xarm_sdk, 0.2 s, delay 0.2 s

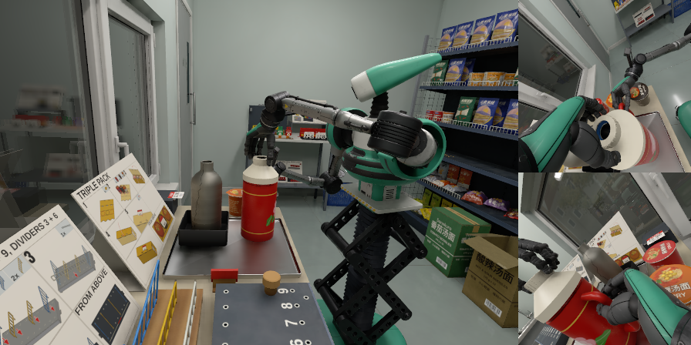R 466 -45 159, 12 98 -13, 99 -12 0, 3, tips 15 38 124, 21 56 125, 4 56 125, -12 57 122, -28 59 109. L 474 45 286, 0 1 -100, -24 97 2, 72, tips 15 -3 124, 21 -90 126, 4 -90 125, -12 -90 122, -28 -92 108. Base. Camera 702 979 519, -22 -93 -28, -98 21 6
right.set_servo_cartesian([466.2, -45.3, 159.5, 178.8, -82.6, 84.3])
right.set_gripper_position(30)
right.move_thumb(15.0, 38.0, 124.3)
right.move_index(20.9, 56.3, 125.3)
right.move_middle(3.8, 56.3, 125.3)
right.move_ring(-12.3, 57.1, 121.7)
right.move_little(-27.6, 59.5, 108.8)
left.set_servo_cartesian([474.2, 44.8, 286.3, 179.1, 0.0, -166.3])
left.set_gripper_position(635)
left.move_thumb(15.3, -3.4, 124.2)
left.move_index(21.2, -89.9, 125.5)
left.move_middle(3.9, -90.4, 125.3)
left.move_ring(-12.4, -90.2, 121.6)
left.move_little(-27.8, -92.1, 108.1)
base.move(0.0, 0.0, 0.0)

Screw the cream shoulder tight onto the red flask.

right.set_servo_cartesian([466.6, -45.3, 159.1, 179.1, -82.6, 84.0])
right.set_gripper_position(29)
right.move_thumb(14.5, 38.4, 124.2)
right.move_ring(-12.5, 57.7, 121.7)
right.move_little(-27.6, 58.5, 109.8)
left.set_servo_cartesian([475.0, 40.5, 286.4, 179.9, 0.1, -120.5])
left.set_gripper_position(639)
left.move_thumb(15.1, -3.1, 124.1)
left.move_index(21.4, -90.3, 125.5)
left.move_middle(4.4, -90.5, 125.3)
left.move_ring(-12.2, -90.1, 121.6)
left.move_little(-27.6, -91.4, 108.3)
base.move(0.1, -0.1, 0.0)
